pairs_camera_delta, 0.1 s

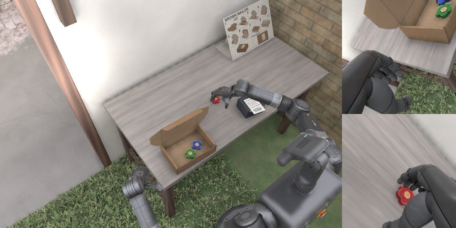R 288 -66 1629, 3 59 81, -75 -52 41, 80, tips 15 -1 124, 21 94 126, 4 94 125, -13 94 122, -27 92 108. L -122 321 1303, 3 58 81, -7 81 -58, 40, tips 15 -19 124, 21 -74 125, 4 -74 126, -12 -75 121, -28 -77 109. Base. Camera 2153, -3 -58 -81

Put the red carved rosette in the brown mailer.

R: position x=-11 y=-38 z=+40 rotation rx=+0.6 ry=+2.1 rz=+3.3 grip=-1 thumb thumb_x=+0 thumb_y=+0 thumb_z=+0 index index_x=+0 index_y=+0 index_z=+0 middle middle_x=+0 middle_y=+0 middle_z=+0 ring ring_x=+0 ring_y=+0 ring_z=+0 little little_x=-1 little_y=+4 little_z=-2 | L: position x=+0 y=+0 z=+0 rotation rx=-0.1 ry=+0.0 rz=+0.0 grip=+1 thumb thumb_x=+0 thumb_y=+1 thumb_z=+0 index index_x=+0 index_y=+0 index_z=+0 middle middle_x=+0 middle_y=+0 middle_z=+0 ring ring_x=+0 ring_y=+1 ring_z=+0 little little_x=+0 little_y=-1 little_z=+0 | base forward=+0 left=+0 turn_left=+0.0
